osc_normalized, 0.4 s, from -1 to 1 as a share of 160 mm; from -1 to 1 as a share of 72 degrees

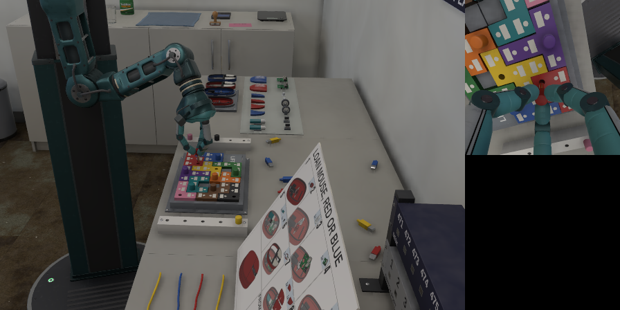R 233 295 75, 0 0 -100, -91 -42 0, 9, tips 0 -13 152, 10 6 152, -12 7 152. Base. Camera 1399 95 687, -85 22 -47, 24 97 0

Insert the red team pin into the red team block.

[-0.001, -0.007, -0.026, 0.007, 0.001, 0.000, 1.00, 0.000, 0.000, 0.000, 0.002, -0.007, 0.004, 0.000, 0.000, 0.000, 0.000, 0.000, 0.000]
